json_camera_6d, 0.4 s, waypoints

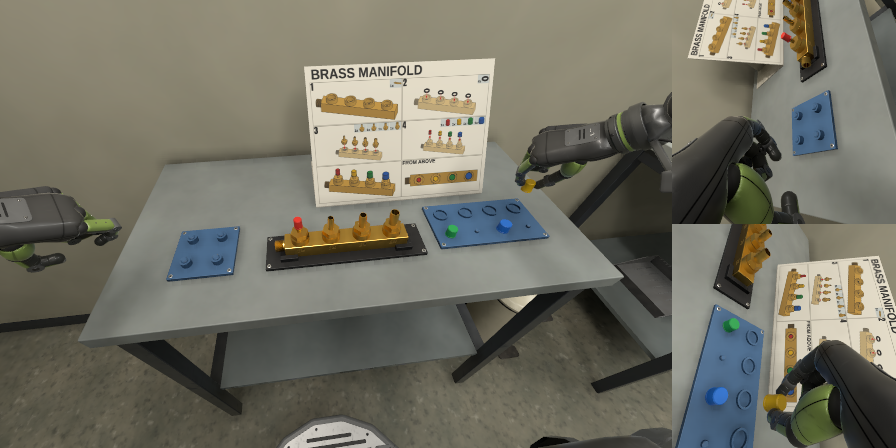R 375 -81 533, 12 39 91, -94 -24 23, 4, tips 15 33 124, 16 61 125, 7 43 64, -10 42 57, -22 40 52. L -368 40 406, -23 41 88, -80 44 -41, 22, tips 17 -21 106, 17 -73 107, 6 -43 74, -10 -40 66, -21 -39 60. Base. Head -7 47. Camera 1347, 0 -68 -74
{"right": {"position": [0.375, -0.081, 0.533], "rotation": [-0.310, 0.888, -0.340, -0.943, -0.241, 0.230], "gripper": 0.004, "thumb": [0.015, 0.033, 0.124], "index": [0.016, 0.061, 0.125], "middle": [0.007, 0.043, 0.064], "ring": [-0.010, 0.042, 0.057], "little": [-0.022, 0.040, 0.052]}, "left": {"position": [-0.368, 0.040, 0.406], "rotation": [0.560, 0.797, -0.225, -0.796, 0.442, -0.415], "gripper": 0.022, "thumb": [0.017, -0.021, 0.106], "index": [0.017, -0.073, 0.107], "middle": [0.006, -0.043, 0.074], "ring": [-0.010, -0.040, 0.066], "little": [-0.021, -0.039, 0.060]}, "base": [0.000, 0.000, 0.000], "head": [-0.122, 0.826]}

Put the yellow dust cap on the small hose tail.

{"right": {"position": [0.277, -0.073, 0.518], "rotation": [-0.282, 0.892, -0.353, -0.953, -0.217, 0.211], "gripper": 0.000, "thumb": [0.016, 0.043, 0.121], "index": [0.017, 0.051, 0.122], "middle": [0.007, 0.045, 0.063], "ring": [-0.010, 0.043, 0.056], "little": [-0.021, 0.041, 0.051]}, "left": {"position": [-0.369, 0.040, 0.406], "rotation": [0.561, 0.797, -0.226, -0.796, 0.442, -0.414], "gripper": 0.022, "thumb": [0.017, -0.021, 0.106], "index": [0.017, -0.073, 0.107], "middle": [0.006, -0.043, 0.074], "ring": [-0.010, -0.040, 0.066], "little": [-0.021, -0.039, 0.060]}, "base": [0.000, 0.000, 0.000], "head": [-0.123, 0.825]}
